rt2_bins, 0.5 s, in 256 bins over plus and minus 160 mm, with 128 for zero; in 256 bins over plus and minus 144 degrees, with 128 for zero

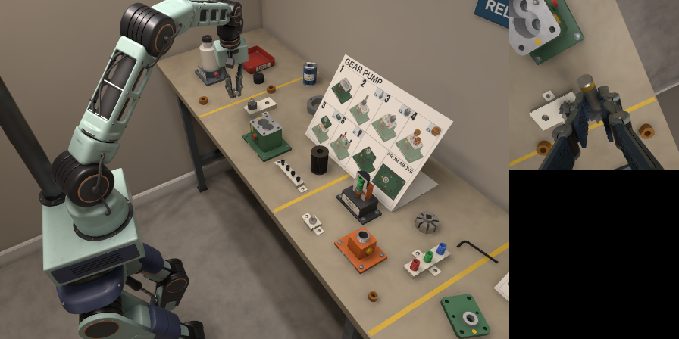R 512 364 1023, 0 9 -100, -100 9 1, 15. Base. Camera 200 -762 1805, 21 67 -71, 93 -36 -6

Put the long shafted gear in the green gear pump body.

0 136 106 139 116 129 153 254 128 128 128
